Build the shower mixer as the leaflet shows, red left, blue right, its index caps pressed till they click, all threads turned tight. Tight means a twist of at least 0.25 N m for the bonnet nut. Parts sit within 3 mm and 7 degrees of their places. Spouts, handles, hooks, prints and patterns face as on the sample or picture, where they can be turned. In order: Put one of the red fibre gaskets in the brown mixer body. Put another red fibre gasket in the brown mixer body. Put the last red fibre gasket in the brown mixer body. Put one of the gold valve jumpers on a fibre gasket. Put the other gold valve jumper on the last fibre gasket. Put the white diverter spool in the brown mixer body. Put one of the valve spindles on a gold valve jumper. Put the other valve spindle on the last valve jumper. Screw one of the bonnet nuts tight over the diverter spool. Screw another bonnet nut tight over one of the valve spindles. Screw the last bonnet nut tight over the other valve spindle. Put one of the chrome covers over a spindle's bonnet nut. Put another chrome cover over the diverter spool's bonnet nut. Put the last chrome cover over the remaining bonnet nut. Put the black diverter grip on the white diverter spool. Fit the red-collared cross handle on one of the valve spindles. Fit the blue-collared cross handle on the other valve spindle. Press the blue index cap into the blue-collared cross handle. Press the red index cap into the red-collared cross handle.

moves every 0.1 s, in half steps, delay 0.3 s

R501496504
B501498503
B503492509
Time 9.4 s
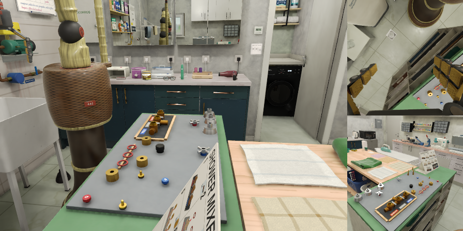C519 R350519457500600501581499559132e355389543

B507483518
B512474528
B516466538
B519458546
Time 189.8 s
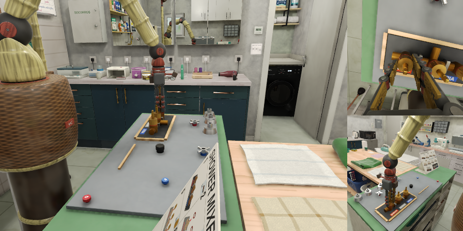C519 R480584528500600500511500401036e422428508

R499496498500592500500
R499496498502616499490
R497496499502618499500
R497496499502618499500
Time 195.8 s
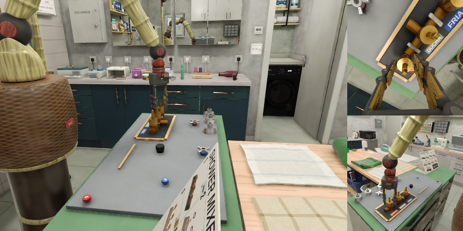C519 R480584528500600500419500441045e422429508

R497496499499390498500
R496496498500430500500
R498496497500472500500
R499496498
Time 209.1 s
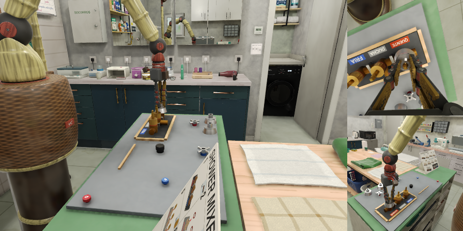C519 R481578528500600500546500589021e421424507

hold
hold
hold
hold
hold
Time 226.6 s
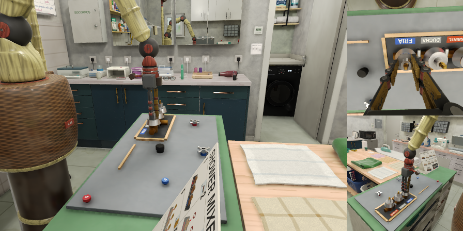C519 R474579486500600500514500599033e419419484

R498468497
R500438488
R501420474500500500514
R510432441
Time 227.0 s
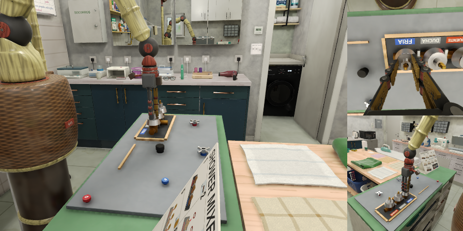C519 R474577486500600500513500599033e419419484

R519462408
R525498391
R524522389
R520538396
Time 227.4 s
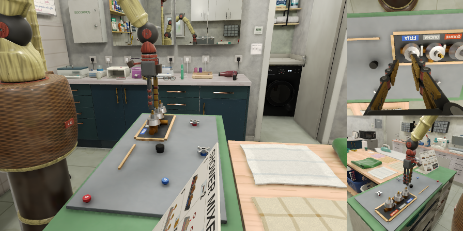C519 R476564478501600500513500599033e412411481

R518544407
R512554421
R511560436
R507564457
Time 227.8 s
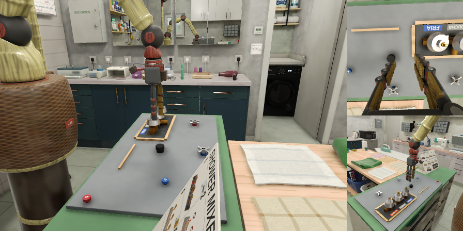C519 R481570456500600501513500599047e417415469

R504562475
R500548488
R498528497
R497510499
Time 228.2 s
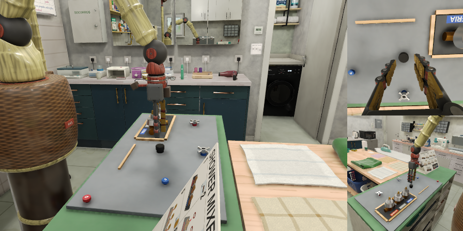C519 R483582444499600500513500599047e424425460

hold
hold
hold
R498506501
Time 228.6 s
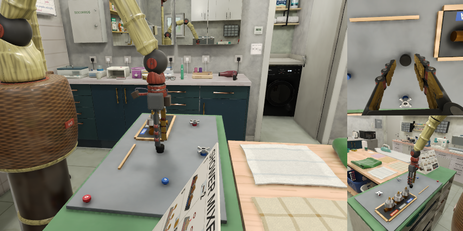C519 R484588444500600500513500599047e427431459

R498518501
R498530501
R500534500500500500475
R500528500
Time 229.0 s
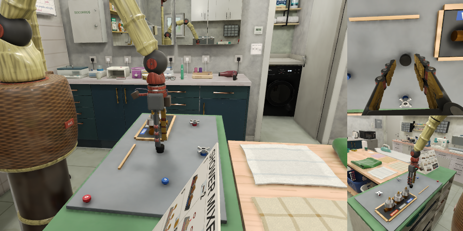C519 R484589444500600500513500599047e427431459

R500518500
hold
hold
hold
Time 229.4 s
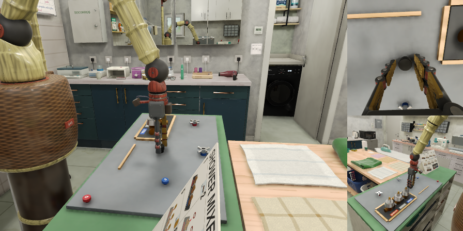C519 R484596444500600500513500599047e430436458

hold
hold
hold
R497484499
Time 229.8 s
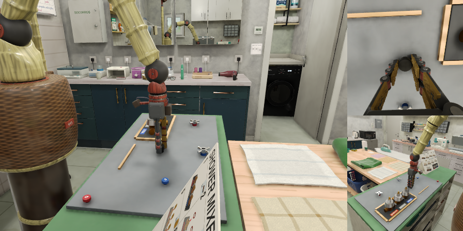C519 R484596444500600500513500599032e430437458

R498466501
R498436508
R495414519
R496400537
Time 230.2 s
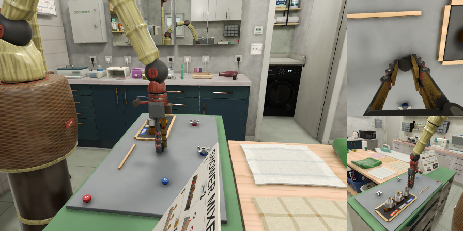C519 R484595444500600500513500599031e430436458

R495402559
R496418581
R496436597
R494458610
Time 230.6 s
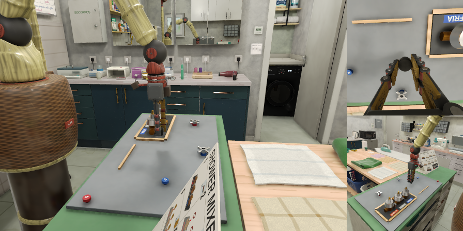C519 R484578449501600499513500599031e423425462

R494472614
R493484615
R493488612
R493492608
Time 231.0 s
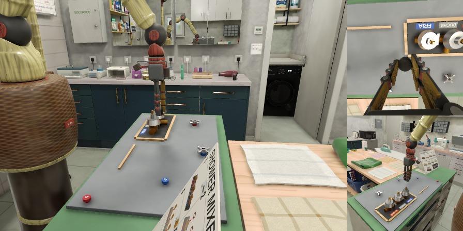C519 R483566469500600499514501599031e417415473

R495496602
R496500588
R495504572
R496506549
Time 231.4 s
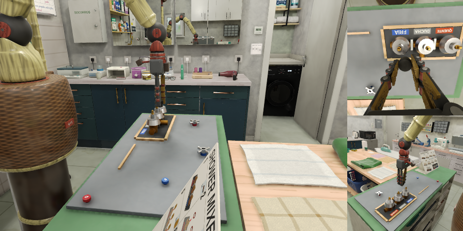C519 R482565492500600498513502599031e415413486

R497506527
R497502511
R498498501502500499500
hold
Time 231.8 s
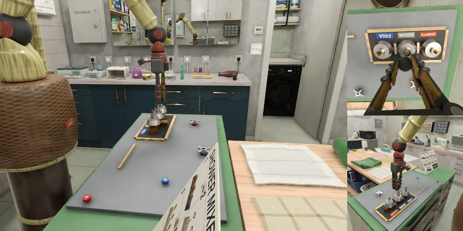C519 R482566506500600499513501599031e416415494

hold
R490498499500504500500
R484500500500508500500
R479500500500510500500
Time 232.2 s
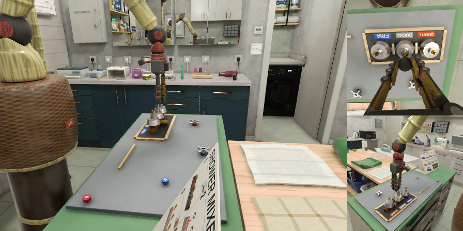C519 R482567506500600500513500599031e416415494

R479502500499512498500
R481508499
R487514498500504500500
R495514499
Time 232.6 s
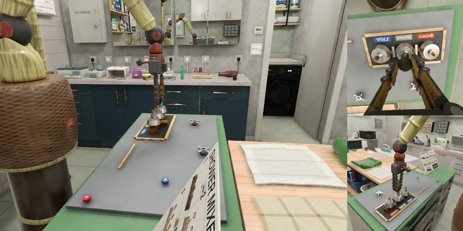C519 R479567507500600499519500598031e415414494

R496514498
R496516498
hold
hold
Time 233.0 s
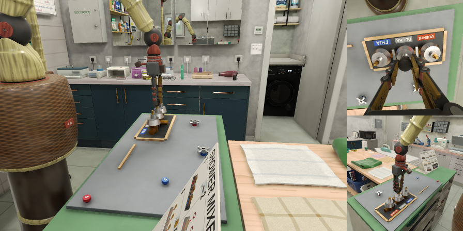C519 R478569507500600499522501598031e415415495

R496502498
R496492498500496500500
R496490498500476500500
R496492498500456500500
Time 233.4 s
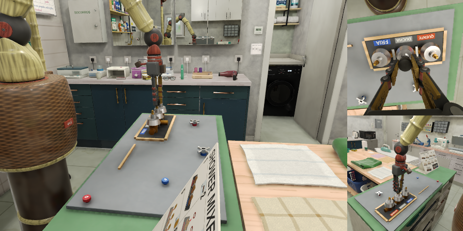C519 R478569507500600499522501598031e416415495

R494506497500464500500
R494516497
R495516499
hold
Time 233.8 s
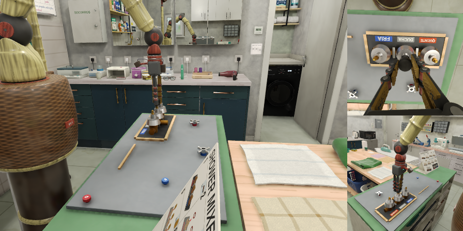C519 R478568507500600499502501600031e415414495

hold
R496504498
R496492498500496500500
R496490498500476500500
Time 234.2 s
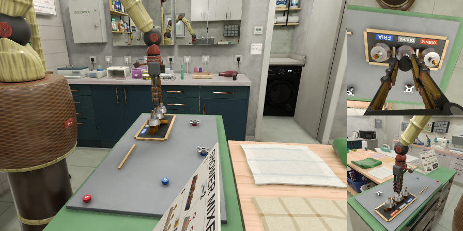C519 R478569507501600499500501600031e415415495

R496492498500456500500
R495506499500464500500
R495516499
R495516499
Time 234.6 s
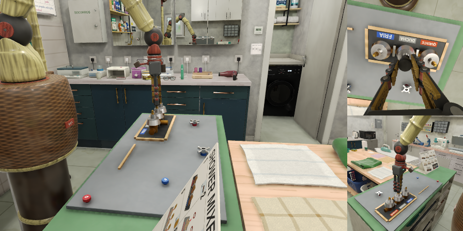C519 R478568507500600499489501599031e415415495

hold
hold
R496504498
R496492498500496500500
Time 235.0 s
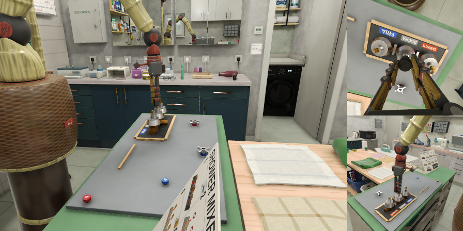C519 R478569507501600499477501597031e415415495

R496490498500476500500
R496492498500458500500
R495506499500466500500
R495516499500486500500
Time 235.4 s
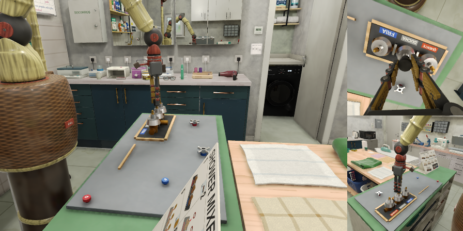C519 R478568507501600499474501597031e415415495

R495516499
hold
hold
R496502498
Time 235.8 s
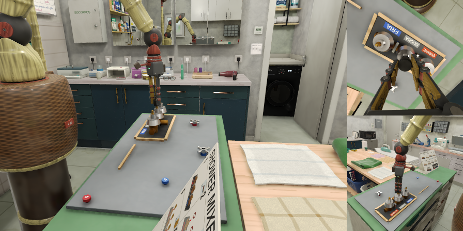C519 R478569507501600499456501590031e415415495

R496492498500496500500
R496490498500476500500
R496492498500458500500
R495504499500466500500
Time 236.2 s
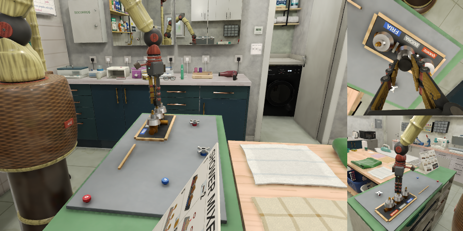C519 R478569507501600499456501590031e415415495

R495516499
R496516498500498500500
hold
hold
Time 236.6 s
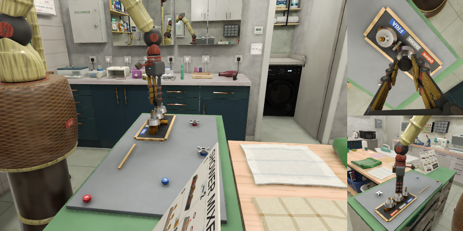C519 R478569507501600500438501578031e415415495

R496502498
R496490498500496500500
R496488498500476500500
R496490498500458500500
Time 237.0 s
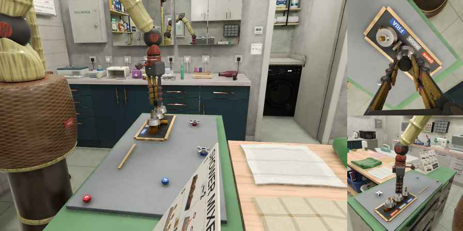C519 R478569507501600500437501578031e416415495

R495506499500466500500
R495518499
R495516499
R496506498500500500500
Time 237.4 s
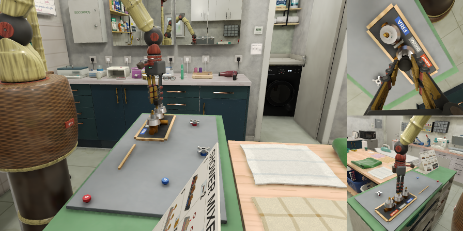C519 R478568507500600500424500564031e415414495

hold
hold
R496504498500500500513
hold
hold
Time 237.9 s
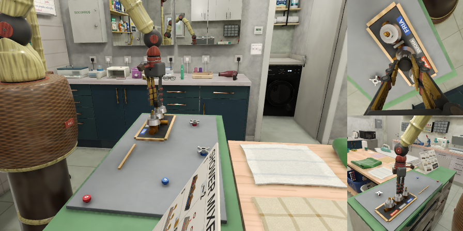C519 R478570507500600500422501562031e416416495

hold
hold
hold
hold
hold
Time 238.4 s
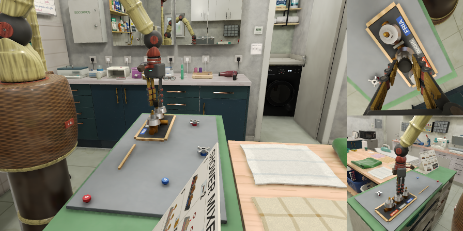C519 R477571507500600500422500562039e416416495

hold
hold
hold
R499488498
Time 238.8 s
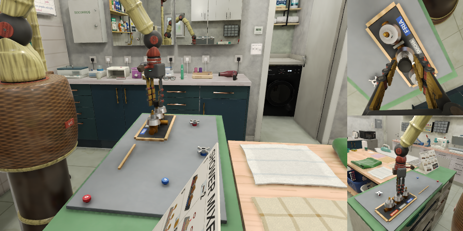C519 R477571507500600500422501562044e416416495

R497480499
R496470498
R495468499500500500469
R496470498
R496480498
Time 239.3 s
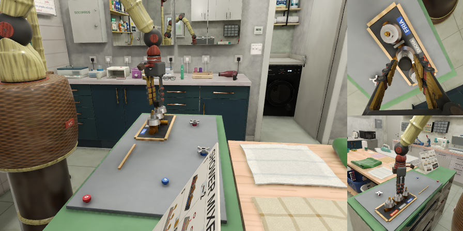C519 R477569507500600500422501562044e415415495

R496490498
Re523498503
hold
hold
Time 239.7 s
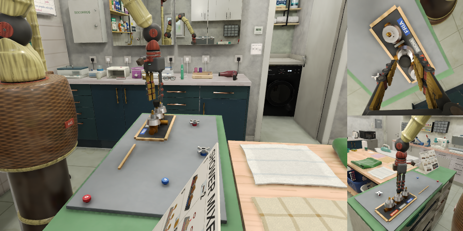C519 R477564507501600500422501562044e412412494

hold
hold
hold
R499496498
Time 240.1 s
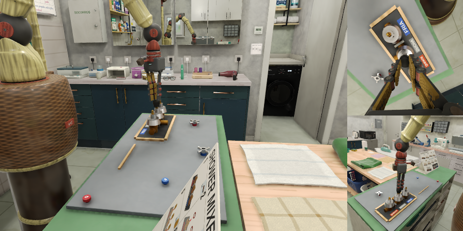C519 R477564507500600500422500562016e413411494

hold
hold
hold
R496504498
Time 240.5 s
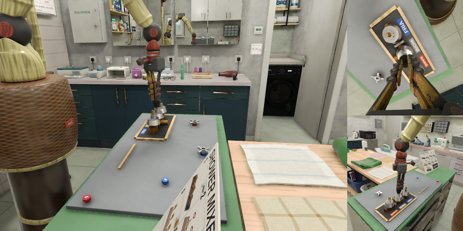C519 R477564507500600500422501562013e413411494

R495510499
R494516497
R492518498
R489526497501500502500
R489530497
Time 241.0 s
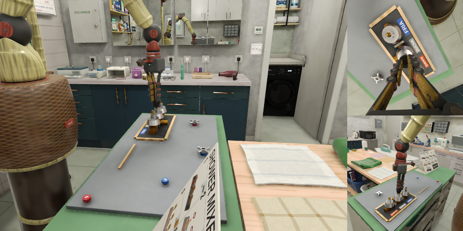C519 R477565507500600500422501562013e414412494

R488532495
R486536496
R486538496
hold
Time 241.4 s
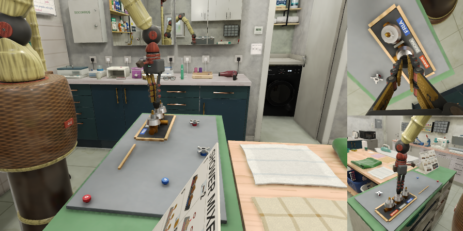C519 R477566507501600500422501562013e415413494

hold
R494514497
R499492498
R502476499
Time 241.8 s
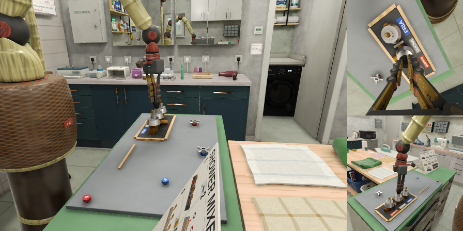C519 R477566507501600500422501562013e415413495

R509464499500496500540
R532458500499486498540
R563464501500478500540
R593486504500470500540
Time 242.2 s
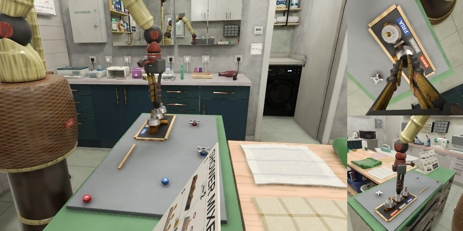C519 R478565507499600500422500562013e414412494

R610508506500464500540
R610526506500464500538
R602534505499466498500
R585544504501470497500
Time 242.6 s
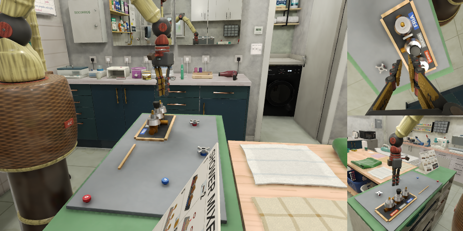C519 R490559507500600500414500550019e418414494

R571554503501474497500
R554564501501482497500
R539570500501486497500
R523568500501492497500
